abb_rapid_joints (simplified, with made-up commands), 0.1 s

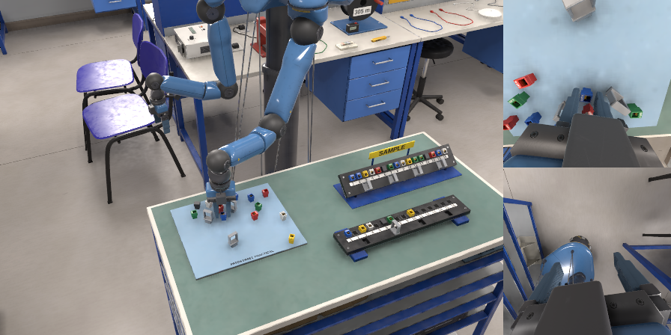R joints 44 -13 124 0 -111 -19, 271 -400 -7, 0 0 -100, -42 -91 0, 94. L joints -1 32 73 0 -105 39, 622 209 41, 0 0 -100, 61 -79 0, 29. Torso joints 697. Base. Camera 1506 953 1148, -64 -45 -62, -56 83 -3
T_ROB_R: MoveAbsJ [43.8,-13.0,123.6,-0.2,-110.5,-18.8], v10, fine, tool0;
T_ROB_R: g_MoveTo 94.0;
T_ROB_L: MoveAbsJ [-0.8,32.3,73.2,-0.2,-105.4,38.7], v10, fine, tool0;
T_ROB_L: g_MoveTo 29.1;
Set_torso [697.1];
Set_base [0.0,0.0,0.0];

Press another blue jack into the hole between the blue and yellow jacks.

T_ROB_L: MoveAbsJ [-0.8,32.3,72.6,-0.2,-104.7,38.7], v40, fine, tool0;
T_ROB_L: g_MoveTo 0.1;
Set_base [-0.1,0.1,0.0];
